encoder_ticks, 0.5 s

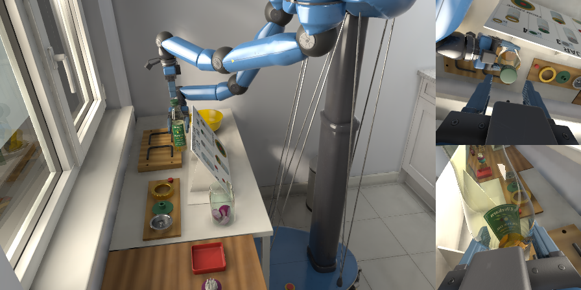R joints 28 24 59 59 -106 -106, 536 -252 183, 10 88 -47, 99 -12 -1, 71. L joints -46 65 38 1 -104 -130, 538 -261 371, -1 0 -100, -7 100 0, 56. Torso joints 795. Base. Camera 444 1197 925, -5 -86 -50, -99 10 -6
2368,2321,2720,2714,845,842,71,1526,2788,2480,2056,870,567,56,795,0,0,2048

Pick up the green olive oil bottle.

2369,2320,2722,2714,844,843,66,1525,2773,2455,2056,910,567,56,795,0,0,2048
